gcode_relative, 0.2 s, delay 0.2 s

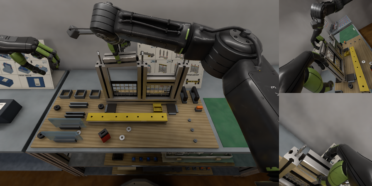R 571 85 327, 16 -9 -98, 99 3 15, 41, tips 16 17 124, 23 72 125, 6 72 125, -10 43 56, -22 42 51. L 465 321 344, 11 -32 -94, -32 89 -34, 40, tips 15 -19 124, 24 -74 125, 7 -75 125, -10 -40 66, -21 -39 60. Base. Head 0 49. Camera 103 3 626, 66 0 -75, 0 -100 0

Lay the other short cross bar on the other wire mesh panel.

T1 G91 G1 X0.4 Y-2.6 Z-9.3 A2.2 B-0.2 C0.0 S25.6
T2 G91 G1 X0.0 Y0.0 Z0.0 A0.0 B0.0 C0.0 S39.5
